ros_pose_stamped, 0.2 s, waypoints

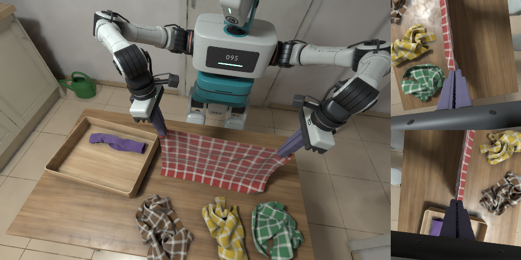R 501 -205 271, 0 21 -98, 100 -3 -1, 2. L 515 186 273, -1 -17 -98, -100 3 1, 2. Base. Camera 869 -77 800, -59 -3 -80, -14 99 6
right_pose: {position: {x: 0.5005, y: -0.2046, z: 0.2714}, orientation: {x: -0.714, y: -0.692, z: -0.071, w: 0.075}}
right_gripper: {position: 0.0019}
left_pose: {position: {x: 0.5148, y: 0.1863, z: 0.2726}, orientation: {x: 0.694, y: -0.715, z: 0.059, w: 0.065}}
left_gripper: {position: 0.0020}
base: {forward: 0.0000, left: 0.0000, turn_left: 0.000}

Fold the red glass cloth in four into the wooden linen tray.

right_pose: {position: {x: 0.4813, y: -0.2040, z: 0.2637}, orientation: {x: -0.715, y: -0.691, z: -0.065, w: 0.082}}
right_gripper: {position: 0.0006}
left_pose: {position: {x: 0.4953, y: 0.1881, z: 0.2640}, orientation: {x: 0.694, y: -0.714, z: 0.051, w: 0.071}}
left_gripper: {position: 0.0000}
